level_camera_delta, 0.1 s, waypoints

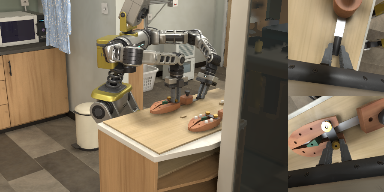R 163 652 1809, 0 100 0, 87 0 49, 20. L 315 687 1966, -33 91 -27, -64 0 77, 17. Base. Camera 712, 0 33 94, 100 -1 0

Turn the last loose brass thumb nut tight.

R500500500500559500481 L500500500500501500494 B500500500
